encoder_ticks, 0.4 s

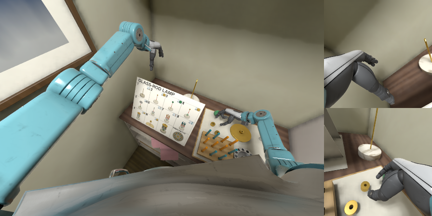R joints 3 31 20 66 72 -65 -39, 390 -439 60, -3 44 -90, 100 8 0, 27, tips 15 18 124, 15 75 126, 6 43 75. L joints 76 -7 -48 40 47 -57 -1, 655 -57 355, 10 -11 -99, -80 58 -14, 96, tips 15 12 123, 21 -106 124, 4 -106 125. Torso joints 455. Base. Camera 100 -10 701, 57 -8 -82, -14 -99 0
2084,2396,2280,2802,2871,1309,1608,27,15,18,124,15,75,126,6,43,75,2915,1965,1506,2499,2581,1396,2042,96,15,12,123,21,-106,124,4,-106,125,455,0,0,2048

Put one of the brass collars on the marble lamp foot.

2083,2394,2278,2804,2869,1311,1609,26,15,18,124,15,75,126,6,44,75,2913,1965,1506,2502,2578,1398,2044,96,15,12,123,21,-106,124,4,-106,125,455,0,0,2048
